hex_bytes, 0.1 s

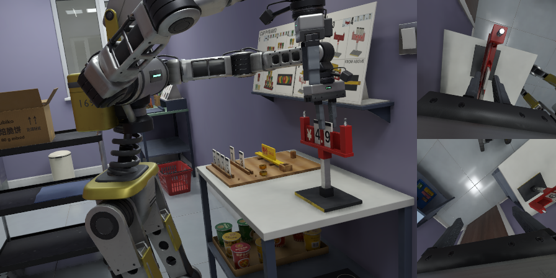R 211 58 805, 0 100 0, 16 0 99, 110. L 328 222 1097, 3 100 -9, -96 0 -29, 27. Base. Camera 465, -2 20 98, 99 11 0

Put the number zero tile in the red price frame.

8008008008008008000007FE7FB7F5800800800C1B800800800
